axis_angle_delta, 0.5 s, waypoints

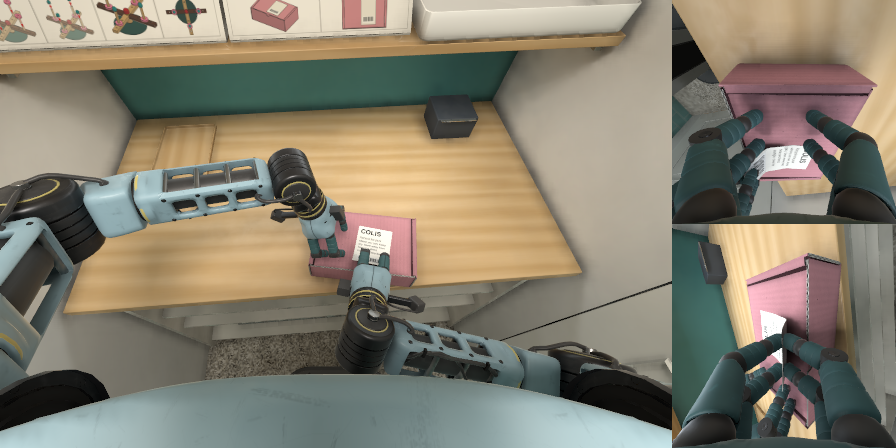R 348 -74 94, 76 -17 -63, -62 13 -77, 0, tips 19 -6 131, 19 5 131, -19 5 130, -19 -6 130. L 409 3 84, 0 -29 -96, 99 -11 4, 44, tips 19 30 131, 19 -29 131, -19 -30 131, -19 30 131. Base. Head 0 60. Camera 116 0 648, 51 0 -86, 0 -100 0

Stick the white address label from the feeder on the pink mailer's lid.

right position: 0.3 0.0 -0.2; rotation: -0.54 -0.79 -0.29 0.1; thumb: 0.0 1.6 -0.9; index: 0.0 -2.5 -1.6; middle: 0.0 -2.3 -1.5; ring: 0.0 2.1 -1.3
left position: 0.2 0.0 -0.1; rotation: 0.14 -0.36 -0.92 0.1; gripper: 4.9; thumb: 0.0 0.0 0.0; index: 0.0 -0.5 0.1; middle: 0.0 0.0 0.0; ring: 0.0 0.0 0.0
base: 0.0 0.0 0.0
